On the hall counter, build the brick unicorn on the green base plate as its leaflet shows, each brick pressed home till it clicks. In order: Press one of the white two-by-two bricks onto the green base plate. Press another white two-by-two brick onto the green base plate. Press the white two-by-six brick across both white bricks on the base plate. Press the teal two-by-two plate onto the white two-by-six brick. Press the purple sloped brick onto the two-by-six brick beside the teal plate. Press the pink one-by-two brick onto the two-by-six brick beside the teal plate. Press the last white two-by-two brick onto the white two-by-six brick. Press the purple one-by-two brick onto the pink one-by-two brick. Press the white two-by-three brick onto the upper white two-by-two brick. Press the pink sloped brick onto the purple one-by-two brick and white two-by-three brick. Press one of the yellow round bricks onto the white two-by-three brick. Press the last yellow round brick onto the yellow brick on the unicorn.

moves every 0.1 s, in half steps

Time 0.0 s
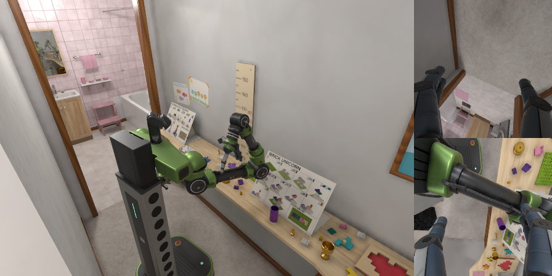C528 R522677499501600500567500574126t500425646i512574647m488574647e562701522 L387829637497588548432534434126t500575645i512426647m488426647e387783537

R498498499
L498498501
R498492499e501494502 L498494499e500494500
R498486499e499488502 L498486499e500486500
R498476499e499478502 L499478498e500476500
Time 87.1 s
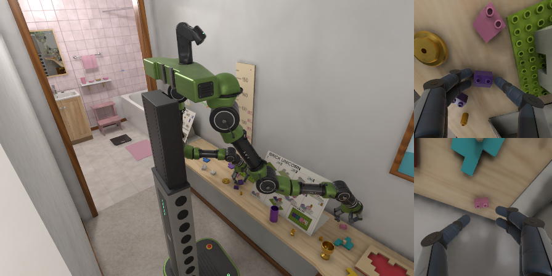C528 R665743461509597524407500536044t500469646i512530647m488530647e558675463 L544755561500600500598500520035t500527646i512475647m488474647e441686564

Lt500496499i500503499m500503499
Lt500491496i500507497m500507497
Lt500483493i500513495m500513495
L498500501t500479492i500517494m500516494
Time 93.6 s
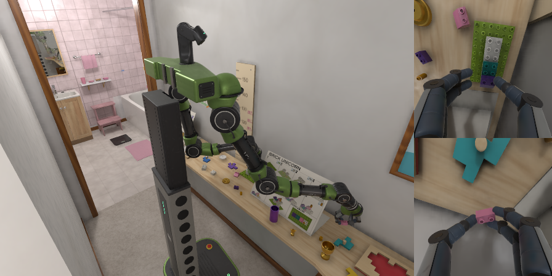C528 R664743458508597522407500536019t500483644i512525647m488513645e558676462 L566736571498600500577501564037t500528646i512473647m488473646e469687563

R417426435486504510500m500504501 L364470542501480498500
R395442430483504513500t500506498 L353484545499478498500
R382450438483504515500i500484495 L349490548500478500500
R372454459484500517500i500483495m500501500 L351492547500476500500
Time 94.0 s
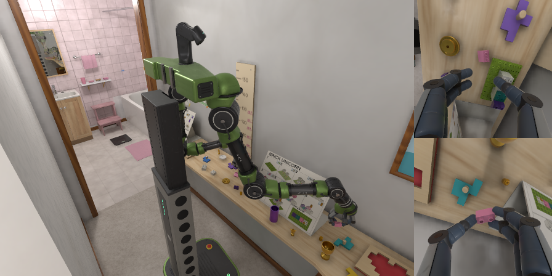C528 R646733447502599513408497538021t500482644i512525647m488516645e545681462 L541733579500600500568500574037t500528646i512473647m488473646e446687563

R365458483484498517500 L355492546502478499500
R365462521482494517500t500507498i500482494 L378492538501482498500
R369468553484492517500 L406492529500486500500
R382474587485486514500t500509497 L446494516500492500500
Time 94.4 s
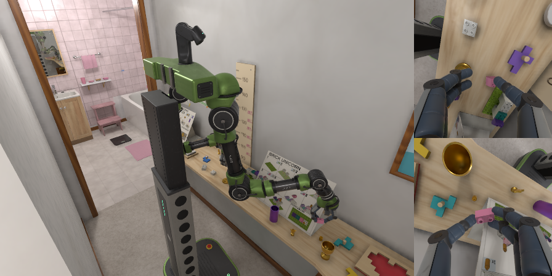C528 R623726450493600503407493535021t500481644i512524647m488515645e529686465 L521732585501600500559500580037t500528646i512473647m488473646e426683559

R394482608489482513500
R406488622490478509500 L494500502
R412492628494476508500
R414494628495472505500
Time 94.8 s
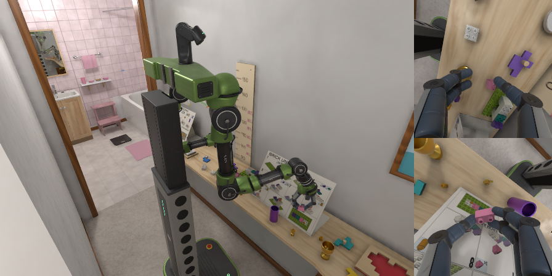C528 R607724470489599495403490524021t500482644i512524647m488515645e514688468 L520732585500600500559500581037t500528646i512473647m488473646e424682558

R414492628499470504500
R411490627501470502500
R407488626503470503500
R403486620507468504500
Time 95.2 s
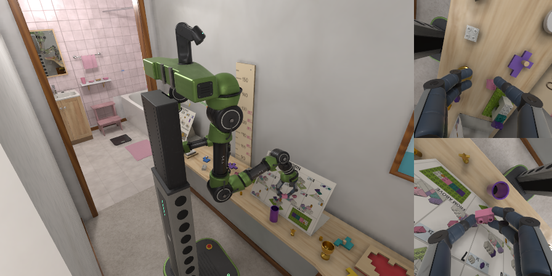C528 R592722492489599493401489507021t500482644i512524647m488515645e505687465 L520732585500600500559500581037t500528646i512473647m488473646e424682558

R402482616510466506500
R399478611513466509500
R398476609515464511500
R398476607516462512500
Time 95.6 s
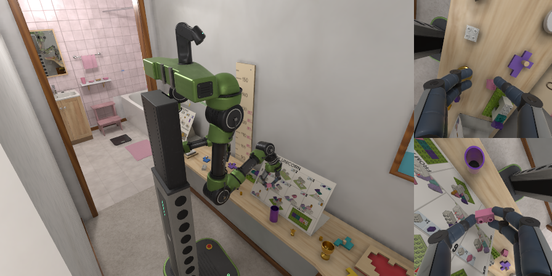C528 R575718510486599496402485486021t500481644i512524647m488515645e501687459 L520732585500600500559500581037t500528646i512473647m488473646e424682558

R398478609516462512500
R407486617516462512500
R417496627513462511500
R438512636510464506500
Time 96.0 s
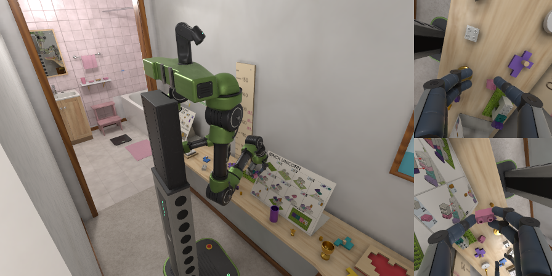C528 R559716530480598500409482463021t500481644i512524647m488515645e504687458 L520732585500600500559500581037t500528646i512473647m488473646e424682558

R459524643508466500500
R476536647507472494500
R489540648506476490500
R497542647505480488500
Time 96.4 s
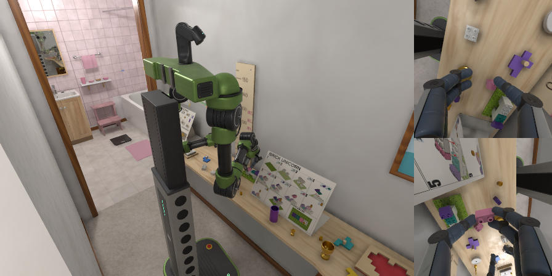C528 R555722555484599499416486448021t500481644i512524647m488515645e513688469 L520732585500600500559500581037t500528646i512473647m488473646e424682558

R505540647507482488500
R517536644510488491500
R530534633514494498500
R549542584519506510500
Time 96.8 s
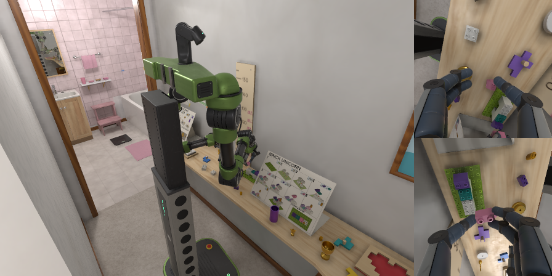C528 R559728578487599503419491442021t500481644i512524647m488515645e519686485 L520732586500600500559500581037t500528646i512473647m488473646e424682558

R559552534519514518500
R548560500515514517500 L499498498
R527554493
R507538494
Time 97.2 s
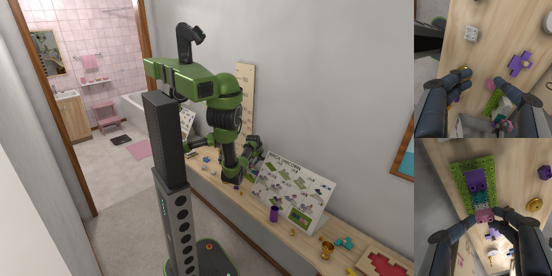C528 R566738580479597511416488447021t500481644i512524647m488515645e523685488 L520732586500600500559500581037t500528646i512473647m488473646e424682558

hold
hold
hold
hold
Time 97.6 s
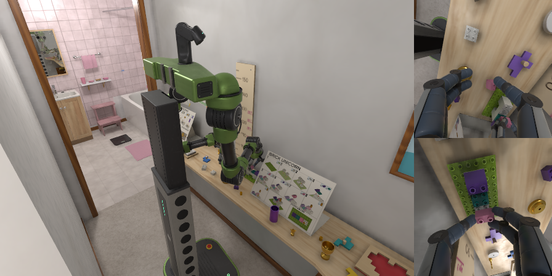C528 R566739580480597511416488447021t500481644i512524647m488515645e522685488 L520732586500600500559500581037t500528646i512473647m488473646e424682558

hold
hold
L499498496
R499500498 L499500496
hold
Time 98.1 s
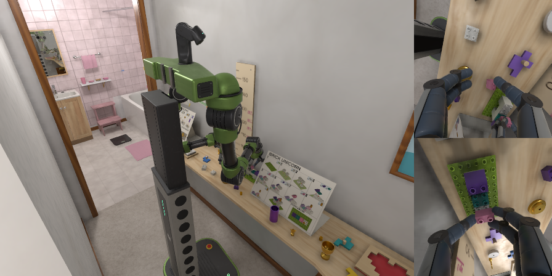C528 R566739580480597511416488447021t500481644i512524647m488515645e522685488 L520732585500600500559500581037t500528646i512473647m488473646e424682558

R501500498
L499498498
hold
hold
R498502499502504493500
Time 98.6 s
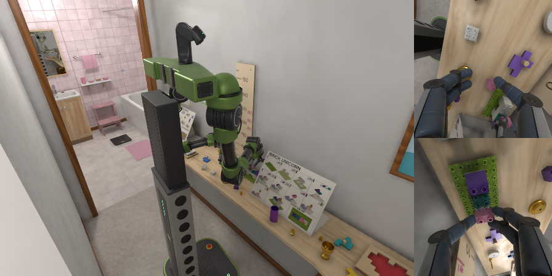C528 R566739580480597511416488447021t500481644i512524647m488515645e523685488 L520732585500600500559500581037t500528646i512473647m488473646e424682558

R496508499505506486500
R496512499i500482494m500502501
R498514499
R499514498501500498500
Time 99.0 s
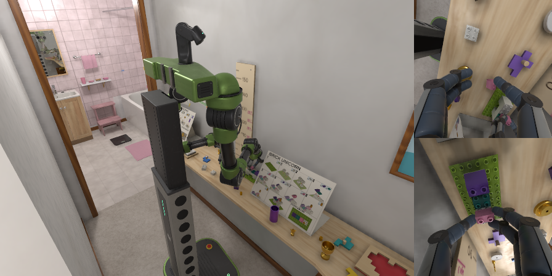C528 R566741581486598514414494449021t500481644i512524647m488516646e521685486 L520732585500600500559500581037t500528646i512473647m488473646e424682558

R499516498
R499516496t500508497i500483494
R497518495t500507498i500485495
R498518494t500508498i500484495m500499500
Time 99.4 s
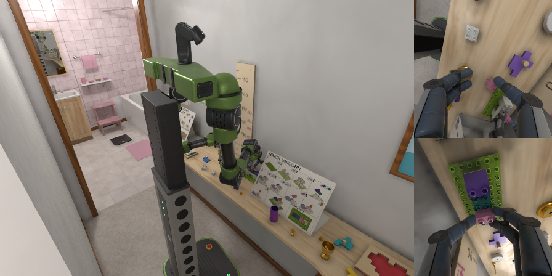C528 R566743581486598514414495449021t500482644i512524646m488517646e521685486 L520732585500600500559500581037t500528646i512473647m488473646e424682558

Rt500510497i500480493m500498499
Rt500511496m500497499
Rt500512496
Ri500481494
hold
R497508497
R497510495
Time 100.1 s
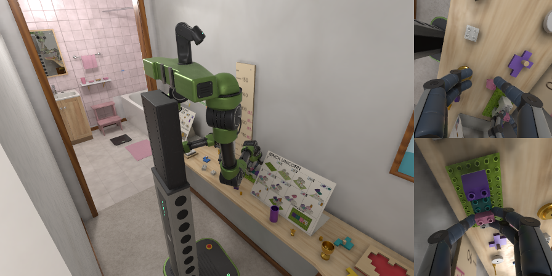C528 R566744580486598514414495449021t500481644i512523646m488516645e521685486 L520732585500600500559500581037t500528646i512473647m488473646e424682558

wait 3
R497514495
R497518495
hold
hold
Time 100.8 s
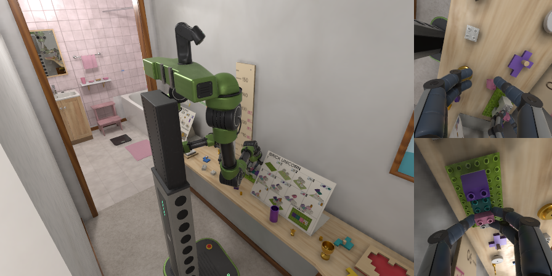C528 R566744580486598515414495449021t500481645i512522646m488516645e521685486 L520732585500600500559500581037t500528646i512473647m488473646e424682558

Rt500514495i500485497m500492498
Rt500515494
Ri500485496
hold
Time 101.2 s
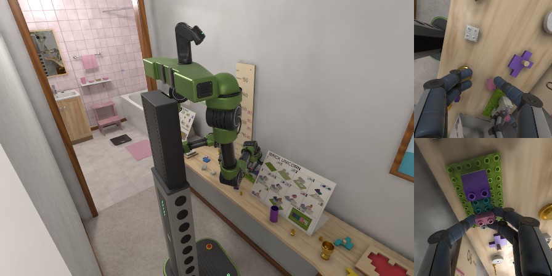C528 R566745581486598515414495449018t500482644i512524646m488511643e521685486 L520732585500600500559500581037t500528646i512473647m488473646e424682558

R496516493t500513495i500483495m500498500
R496512493t500509497i500487496m500500501
R497506495500500500500t500503499i500495499m500501500
R497498497t500499500i500501500
Rt500498500i500502500m500503500
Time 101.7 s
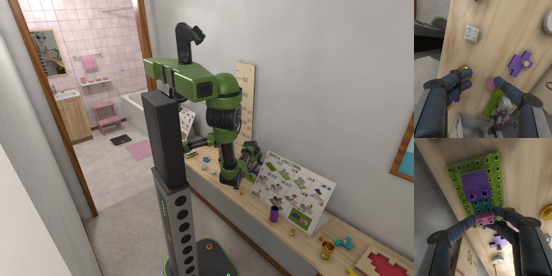C528 R566745580486598514414495450020t500481644i512525647m488511643e521686486 L520732585500600500559500581037t500528646i512473647m488473646e424682558

Rt500497500i500503500m500504500
R499498498t500496500i500503500m500505500
Rt500494501i500503500m500513502
Rt500494502m500516504
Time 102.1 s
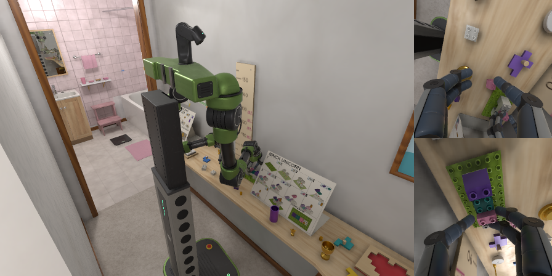C528 R566745580486598514414495449030t500476644i512529647m488518643e521686485 L520732585500600500559500581037t500528646i512473647m488473646e424682558

Rm500517504 L499500502500498500500
Rm500515504 L498498525500494500500
Ri500499500m500506501 L496496557500486500500
Rt500499500i500497500m500498500 L494492595500478500500
